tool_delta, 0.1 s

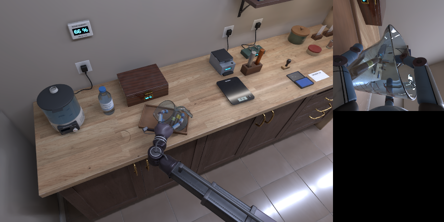R 21 865 671, 23 5 97, 42 -90 -5, 91, tips 0 -70 146, 16 9 141, -59 39 146. Camera 1934, 1 78 62, 100 -1 0

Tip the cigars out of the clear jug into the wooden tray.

R452521544500493477484t500521502i500500500m520473501
